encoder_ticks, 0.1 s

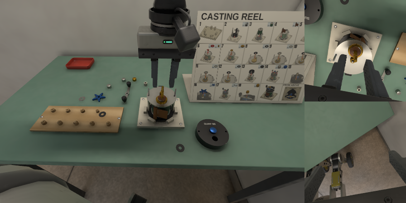R joints 130 64 -103 95 -71 112 -148, 400 -357 1075, 0 0 -100, 0 -100 0, 110. L joints 125 33 -105 110 119 -86 93, 372 101 1007, 0 0 -100, -36 93 0, 31. Torso joints 328. Base. Head 22 45. Camera 115 30 1203, 65 26 -71, 37 -93 0
3524,2780,879,3126,1244,3318,366,110,3476,2425,851,3297,3407,1075,3104,31,328,0,0,2048,2295,2563

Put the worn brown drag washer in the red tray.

3523,2780,879,3126,1244,3318,366,110,3470,2427,848,3304,3400,1081,3106,31,328,0,0,2048,2295,2563
